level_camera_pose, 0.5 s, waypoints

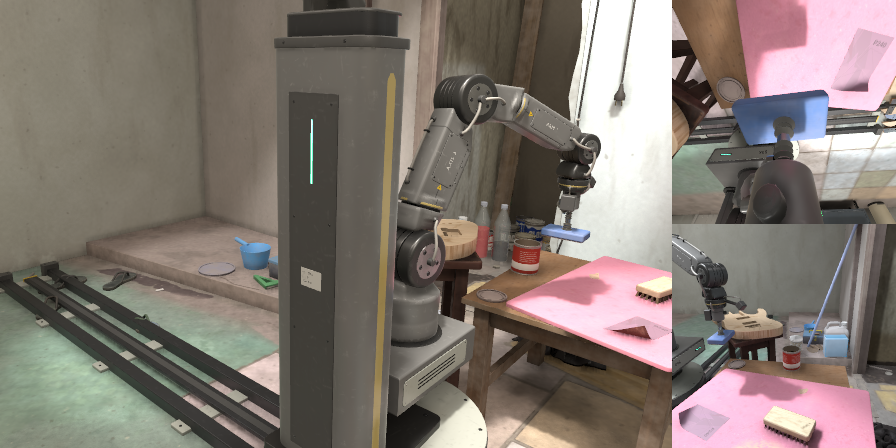R 567 362 1264, 0 100 0, 84 0 -55, 0. Base. Camera 962, 1 27 96, 100 -2 0
R642591566500600500584500445000 B500500500

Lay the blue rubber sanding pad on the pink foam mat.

R645624570500600500583500444000
